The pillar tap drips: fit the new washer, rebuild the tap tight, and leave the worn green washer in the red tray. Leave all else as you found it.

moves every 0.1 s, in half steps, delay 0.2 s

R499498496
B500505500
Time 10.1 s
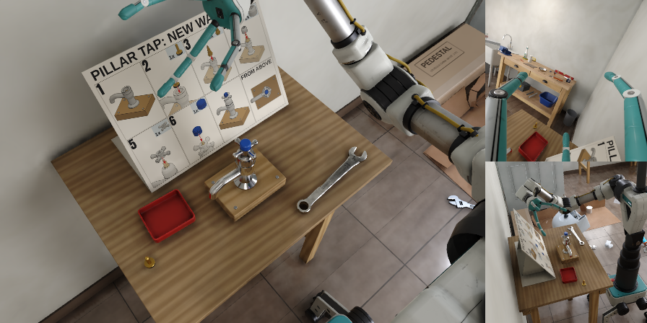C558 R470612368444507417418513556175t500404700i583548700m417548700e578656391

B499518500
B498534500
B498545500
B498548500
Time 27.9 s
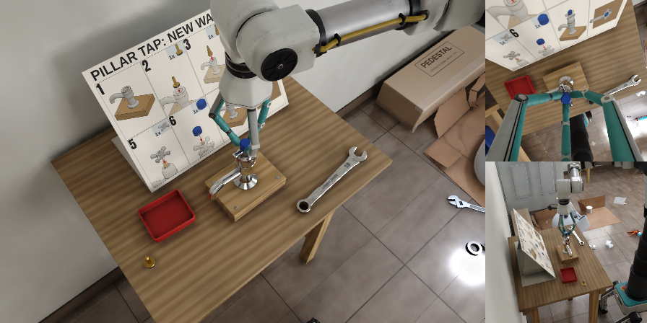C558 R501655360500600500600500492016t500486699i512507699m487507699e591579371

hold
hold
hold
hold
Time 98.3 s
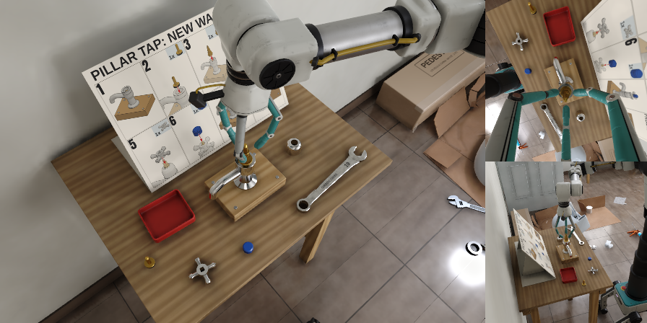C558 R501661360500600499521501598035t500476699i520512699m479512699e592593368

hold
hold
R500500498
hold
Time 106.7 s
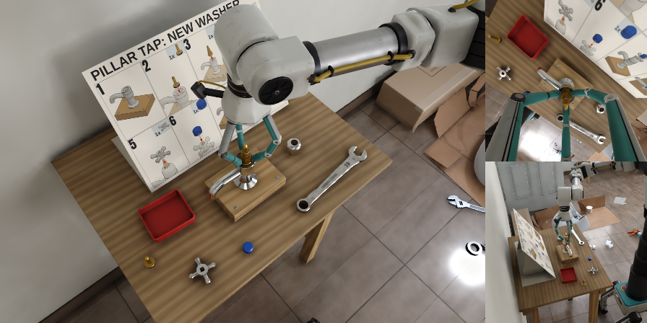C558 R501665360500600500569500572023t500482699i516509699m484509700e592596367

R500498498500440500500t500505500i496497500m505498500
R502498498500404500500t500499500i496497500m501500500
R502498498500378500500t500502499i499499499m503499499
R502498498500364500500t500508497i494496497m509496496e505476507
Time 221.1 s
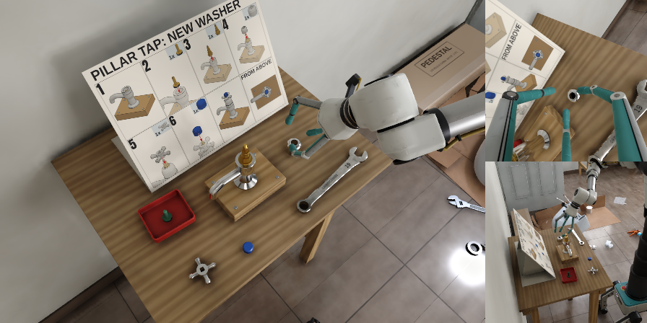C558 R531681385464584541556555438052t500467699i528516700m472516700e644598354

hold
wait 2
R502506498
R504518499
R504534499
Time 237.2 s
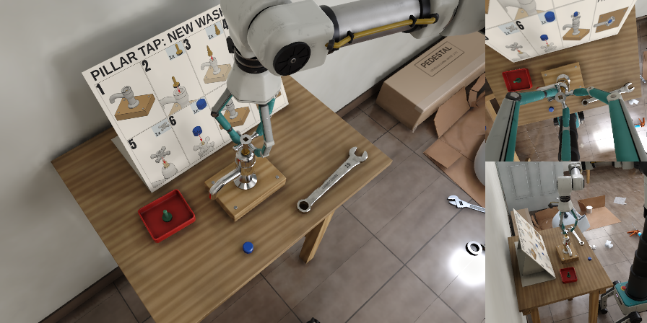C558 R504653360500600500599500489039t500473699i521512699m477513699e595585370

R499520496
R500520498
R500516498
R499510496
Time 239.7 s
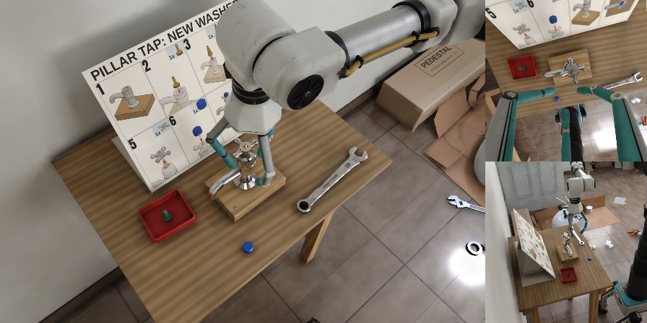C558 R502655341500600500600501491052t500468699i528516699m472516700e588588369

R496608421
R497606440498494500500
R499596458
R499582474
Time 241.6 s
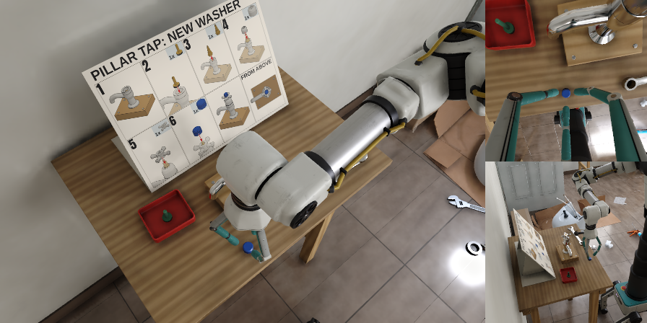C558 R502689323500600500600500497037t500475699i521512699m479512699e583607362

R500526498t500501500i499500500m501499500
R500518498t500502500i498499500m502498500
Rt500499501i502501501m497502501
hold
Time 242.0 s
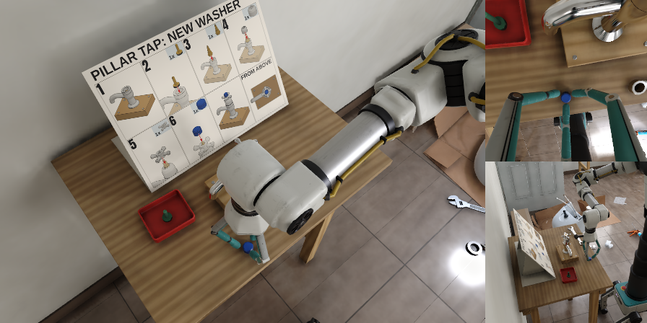C558 R502695323500600500600500497030t500478699i518511699m482510699e584610361

hold
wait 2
Rt500502500i498499500m502499500
Rt500504500i496498500m503498500
Rt500504500m503498500
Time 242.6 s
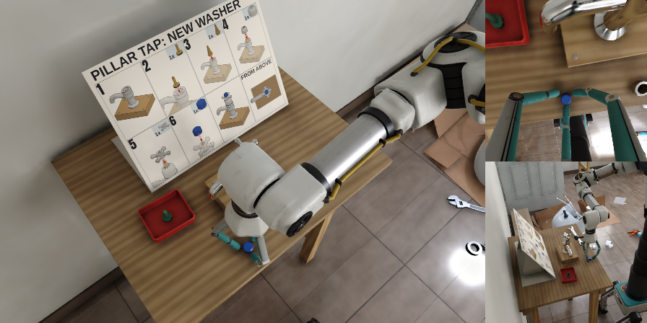C558 R502696323499600500600501497031t500478699i519511699m481511699e584610361

Rt500504500i496498500m503498500
Rt500504500i496498500m503498500
Rt500504500i497498500m503498500
Rt500501500i496497500m504498500
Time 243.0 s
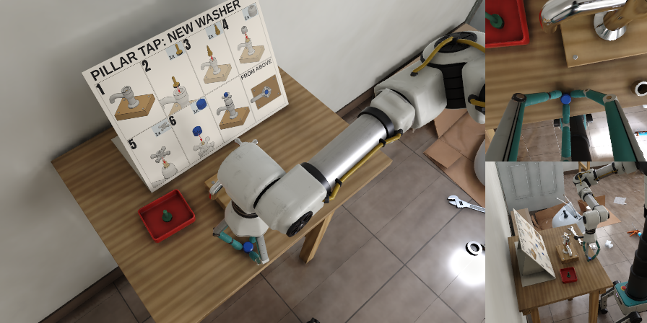C558 R502696323499600500600501497021t500483699i514508699m485509699e584610361

Rt500503499i496497499m504498499
Rt500507498i491494497m509495497
Rt500511496i486492494m513492494
R499498496
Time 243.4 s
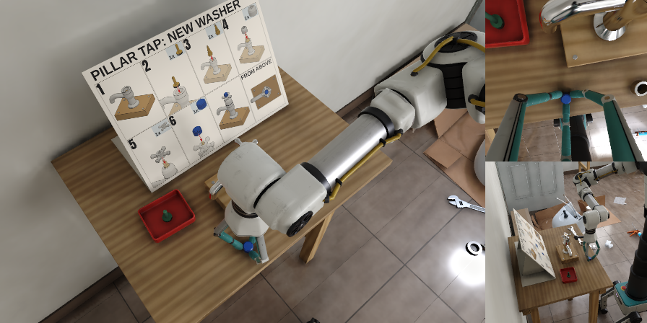C558 R502695323499600500600501497018t500485699i513508700m486508699e584610361

R499490496
R499480496
R500462500
R500444502500498498500
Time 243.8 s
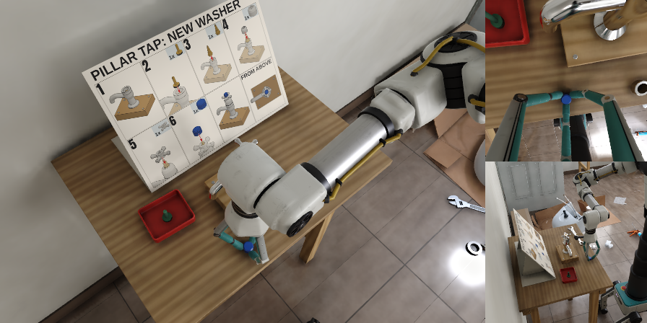C558 R502695323499600500600501497017t500486699i512507699m487508699e584610361

R499424508
R499406518500496498500
R498390533500496500500
R499380549502494500500
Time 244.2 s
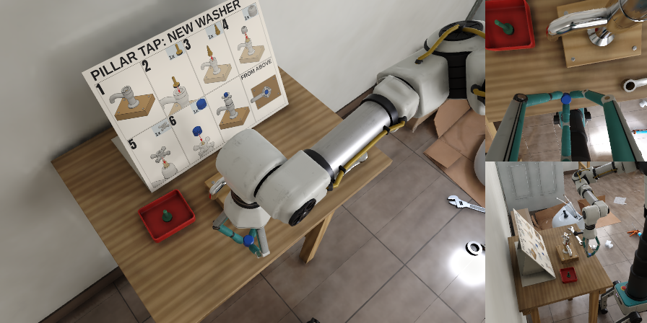C558 R501684324500600500600500498017t500486699i512507699m487508699e584604364

R497378565500494500500
R498380578500494498500
R498390590500494498500
R497398598500494500500
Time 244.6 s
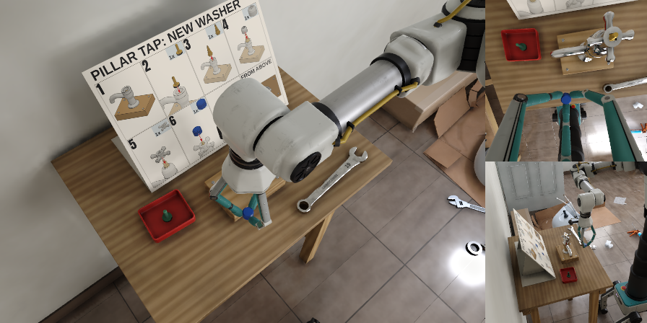C558 R501666334500600500600500501017t500486699i512507699m487508699e586593368

R497416600500494500500
R497434598500494500500
R499462586
R498484569
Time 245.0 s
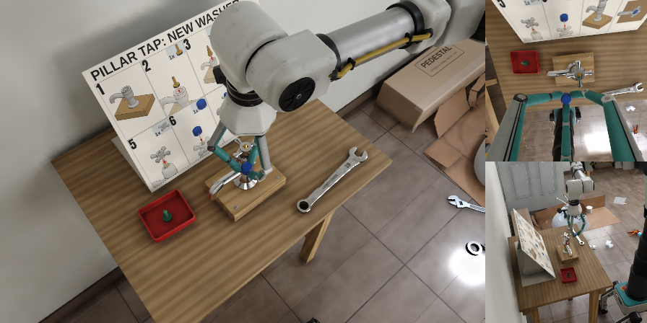C558 R501652350500600500600500504017t500486699i512507699m487508699e590584370

R498502545502498500500
R499510527
R500510510
hold
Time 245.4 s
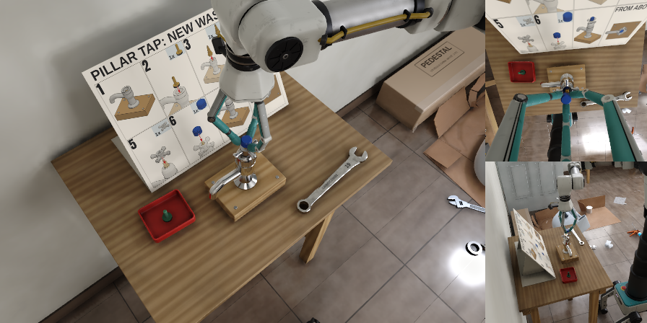C558 R501651359500600500600500506017t500486699i512507699m487508699e592583370

R500502498
hold
hold
hold
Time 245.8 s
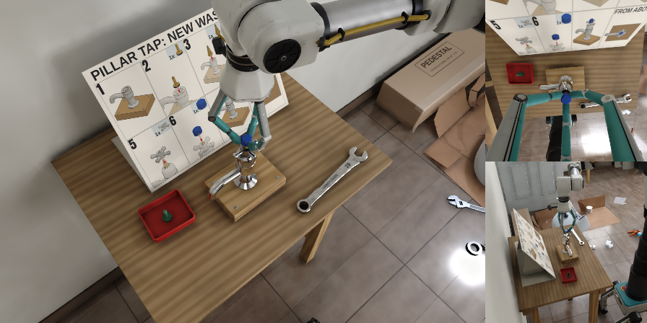C558 R501652360500600500600500506017t500486699i512507699m487508699e592583370

hold
R497502496
R497504496
R498508498
R500508498
R500508498
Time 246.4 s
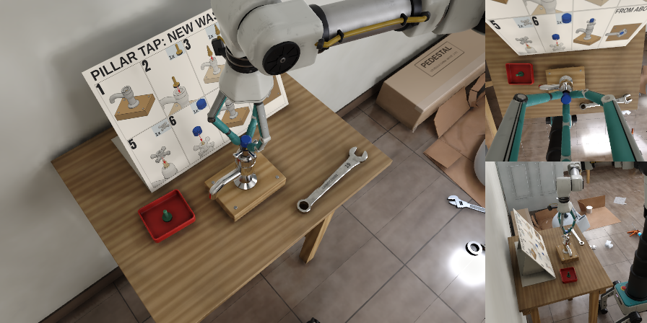C558 R501652360500600500600500506017t500486699i512507699m487508699e592583370

R499506496
hold
hold
hold
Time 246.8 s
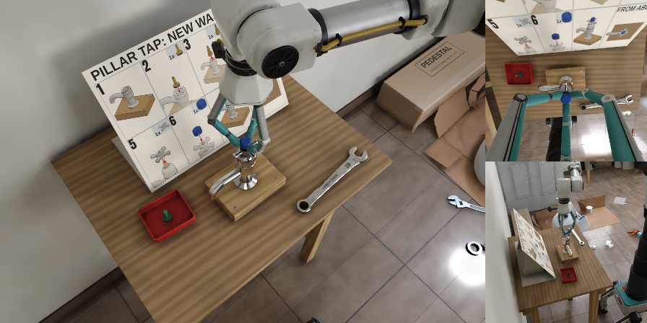C558 R501654360500600500600500506017t500485699i512507699m487507699e592584370

R499500496500544500500
R499500496500590500500
R500500498500626500500e504508499
R500500498500640500500
R500500498500644500500
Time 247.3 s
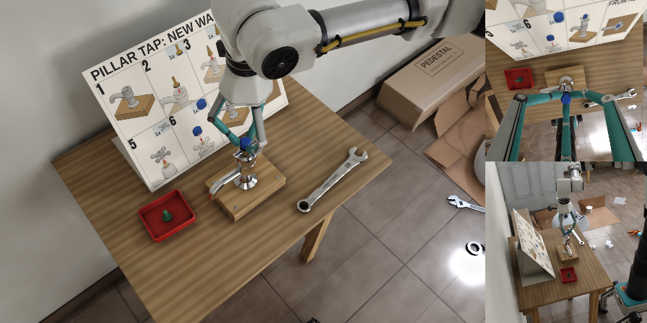C558 R501654360500600500598500479016t500485699i512507699m487508698e592585370

R499500496500646500500
R499500496500646500500t500509497i486494494m512493496
R499500496500648500500
R500498498500648500500e502512498
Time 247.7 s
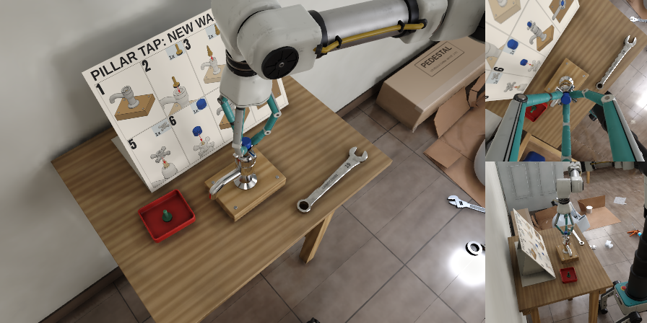C558 R501654360500600500554500416016t500486699i512507699m487508698e592587370

R500498498500648500500
R500498498500646500500
R499500496500646500500
R499500496500646500500
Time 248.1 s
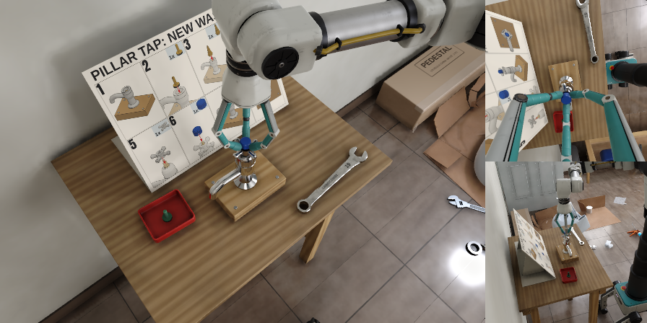C558 R501654360500600500476500403017t500486698i512508698m487508699e592590369

R500500498500648500500
R500498498500648500500e501516496
R498498498500648500500t500508498i486493495m511491496
R498500498500648500500
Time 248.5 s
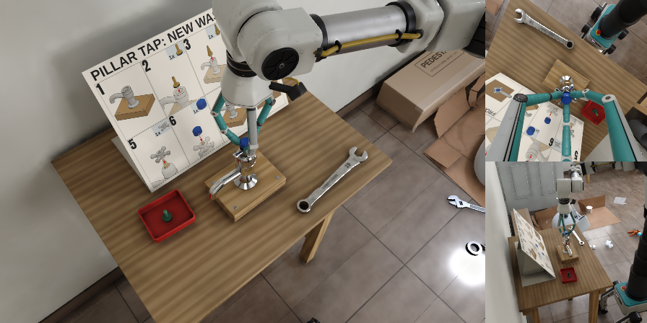C558 R501654360500600500413500450017t500486698i512508698m487508699e591593368

R500500498500648500500
R500498498500648500500
R500500498500646500500e503516495
R500500498500646500500e504502499
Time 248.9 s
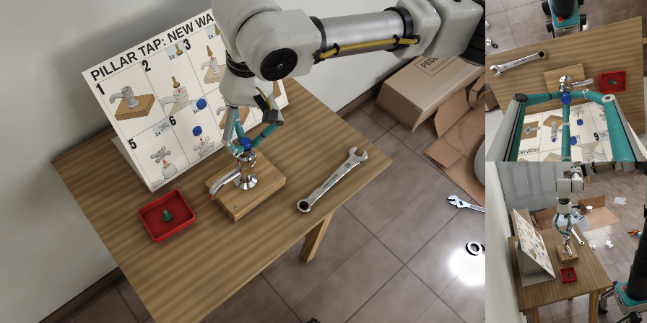C558 R501654360500600500404500528017t500485699i512508698m487507699e591596367

R500500498500646500500e505488503
R500500498500648500500
R500498498500648500500
R502500498500648500500
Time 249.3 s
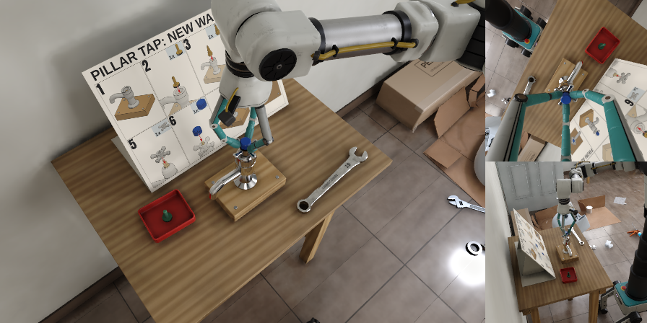C558 R500654360500600500454500589017t500485699i512507698m487507699e591596367

R502498498500648500500e503520495
R502500498500646500500
R500500498500640500500
R499500496500602500500
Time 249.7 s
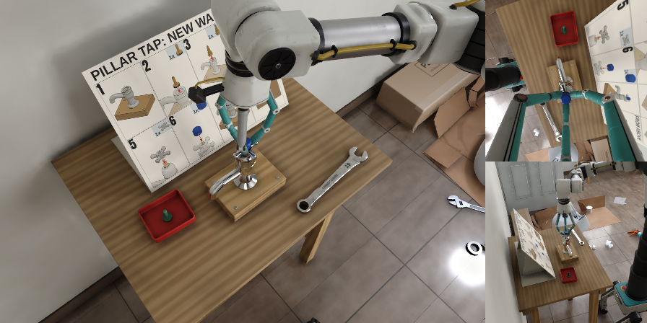C558 R501654360500600500533500595017t500485699i512507698m487507699e590599367

R499498496502560500500
hold
hold
R502500498500502500500
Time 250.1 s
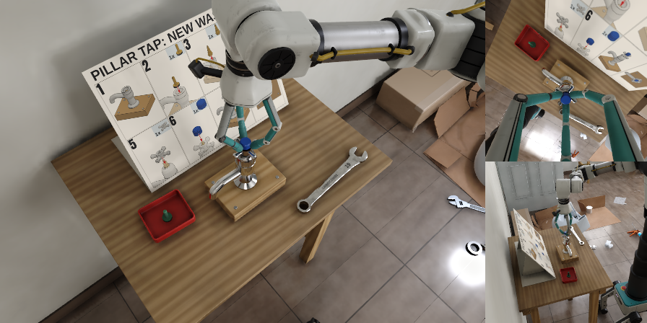C558 R501654360500600500576500565017t500485699i512507698m487507699e590601366

hold
Rt500507498i490495497m509495497
R501498496500496500500t500503499i497498499m503498499
R501498496500486500500t500499500i500501500m499500500
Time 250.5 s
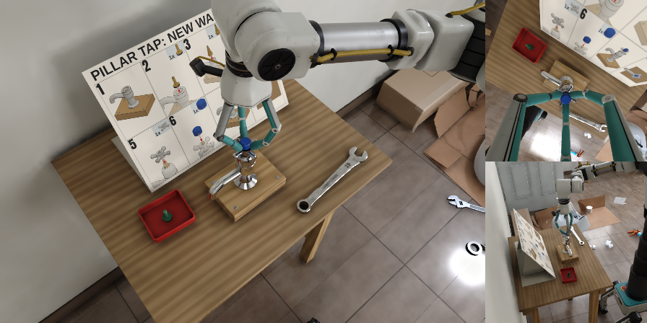C558 R501654360500600500578500563017t500485699i512507698m487507699e590601366

R502498498500450500500t500499500i501501500m499501500
R500500498500408500500t500498500i501501500m498501500e507480507
R500498498500376500500t500498500i502501500m498501500
R499498496500362500500
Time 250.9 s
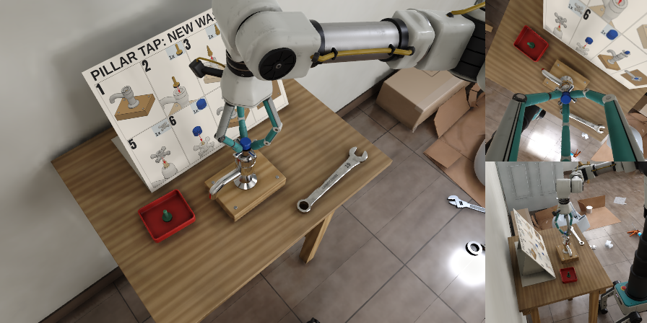C558 R501654360500600500568500574021t500483699i514509699m486508699e590600366

R499498496500356500500
R499496496500354500500t500499500i501501500m499501500
R499498496500352500500i501501500e507476507
R500496498500352502500t500499500i502501500
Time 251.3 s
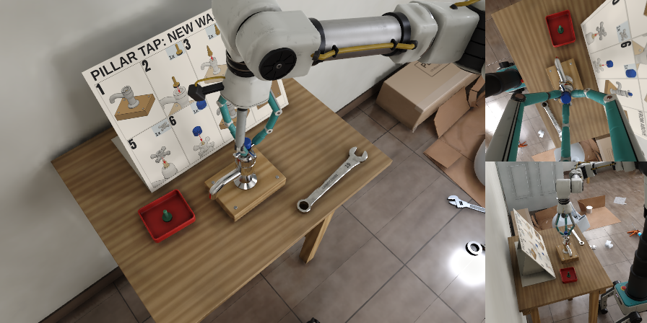C558 R501655360500600500500500600024t500481699i516509699m484509699e591597367

R500498498500352500500
R500498498500354500500
R499498496500354500500
R499498496500354500500
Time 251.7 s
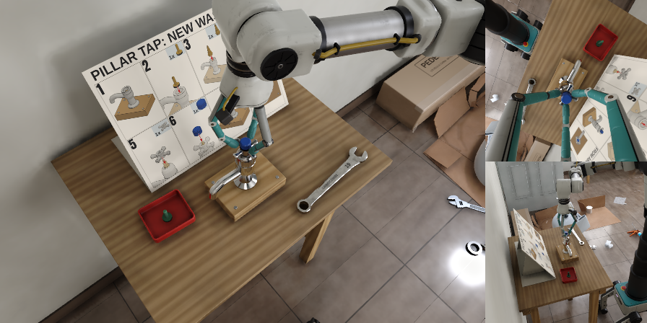C558 R501654360500600500427500569027t500480699i518510699m483509699e591593368

R499498496500352500500e503480506
R500496498500352500500
R500496498500352500500
R500498498500352500500
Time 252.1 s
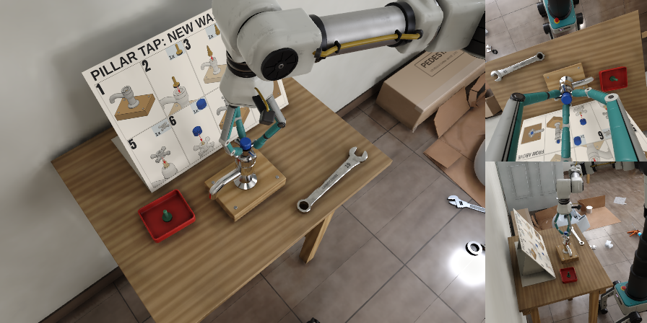C558 R501655360500600500400500495027t500480699i518511699m483509699e592590369

R499498496500352500500
R499498496500352500500e503482504
R499498496500354500500
R499498496500354500500
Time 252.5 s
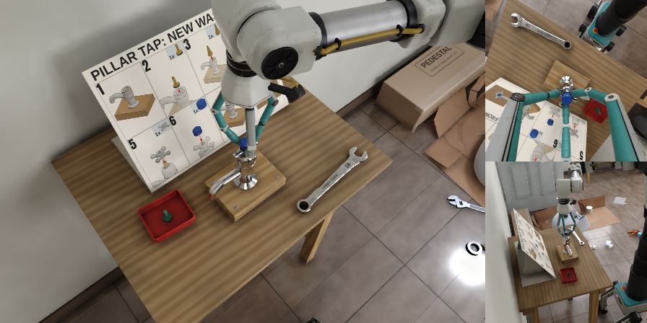C558 R501654360500600500435500424027t500480699i518511699m483509699e592588370

R500498498500354500500
R500496498500352500500
R499498496500352500500e505484503
R499498496500352502500
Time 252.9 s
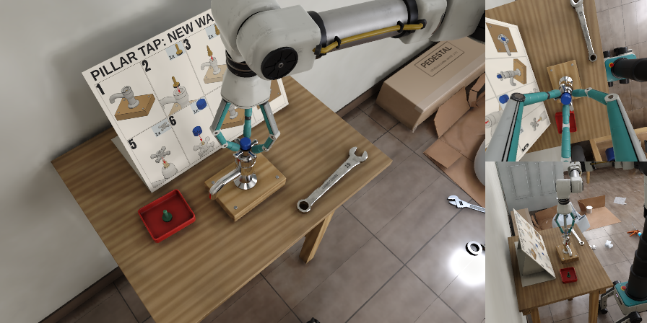C558 R501654360500600500509500400027t500480699i518511699m483509699e592586370

R499498496500352502500
R500496498500352500500
R500498498500352500500
R500498498500360500500e502488502
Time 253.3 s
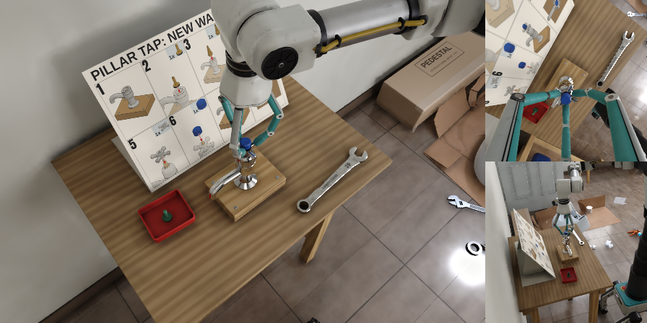C558 R501654360500600500579500438027t500480699i518511699m483509699e592583370

R499498496500398500500
hold
R499498496500476500500
hold
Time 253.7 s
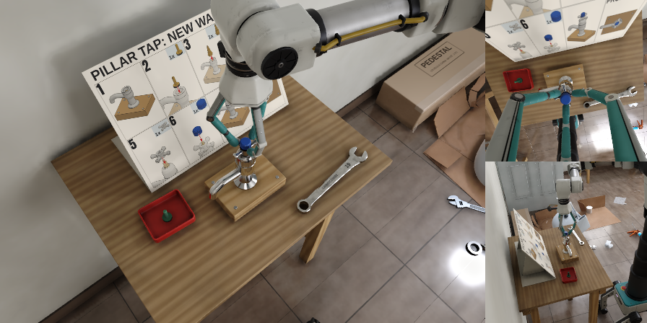C558 R501654360500600500600500503027t500480699i518511699m483509699e592582371

hold
hold
R501498496500502500500t500502500i499499500m501500500
R501498496500506500500t500504500i497498500m503499500
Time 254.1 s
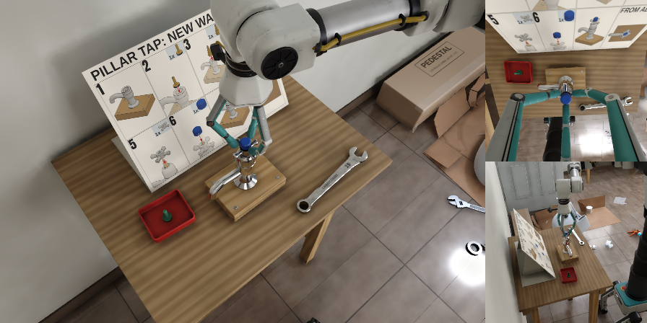C558 R501654360500600500600500509027t500480699i518511699m483509699e592582371

R500498498500514500500t500504500
R500498498502526500500t500504500i497498500m503498500
R500498498502562500500t500499500i497498501m503498501
R500498498502598500500t500499500i497498501
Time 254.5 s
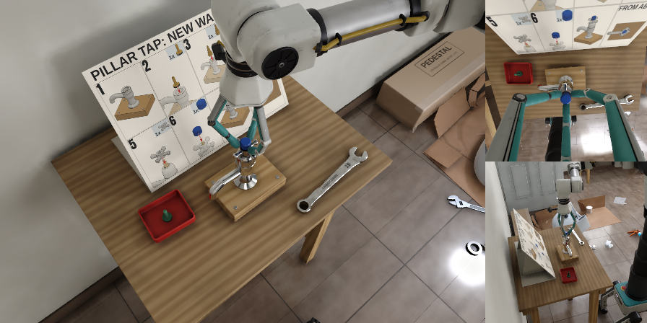C558 R501654360500600500600500503020t500483700i515509699m486508699e592582370

R500498498500626500500i496498500m499500500e504508499
R500498498500638500500t500505499i496498498m504497498
R497498496500642500500t500509497i491495496m510493496
R499498496500644500500t500512496i487493494m515490494
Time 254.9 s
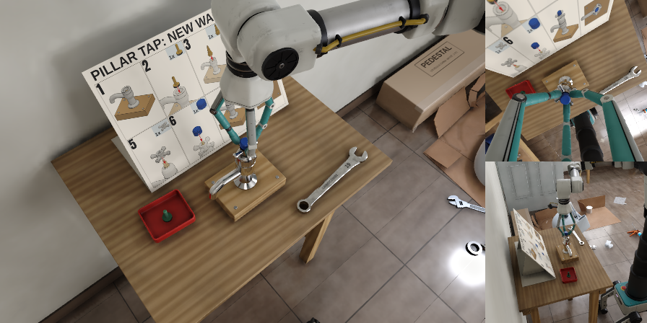C558 R501655360500600500584500446019t500483699i512506700m486509700e592583370

R499498496502646500500i486493494
R499496496502646500500e506510499
R500496498500646500500
R500496498500644500500
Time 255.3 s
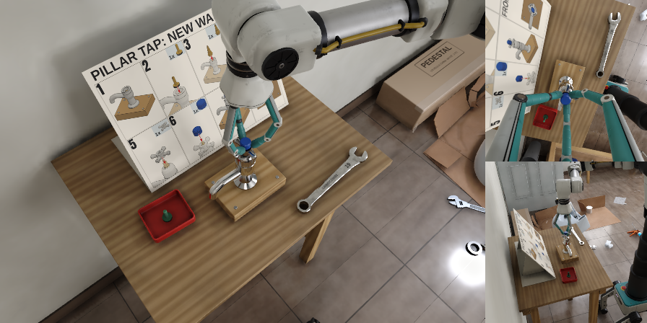C558 R501655360500600500521500402016t500485699i512506699m487509699e592586370

R500496498500646500500
R500496498500646500500
R500496498500646500500
R500498498500646500500e502512498
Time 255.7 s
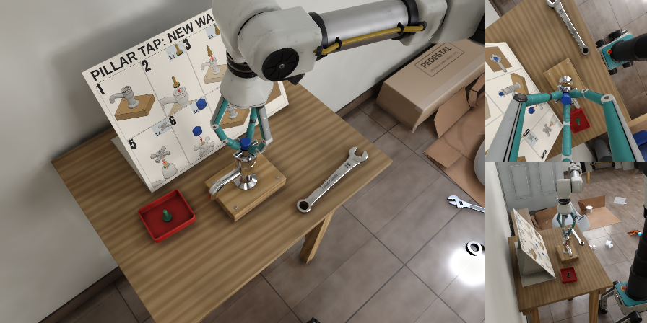C558 R501655360500600500445500417016t500485699i512506699m488509699e592588370

R500498498500644500500t500509497i486494495
R500496498500644498500
R500496498500646498500
R500496500500646498500
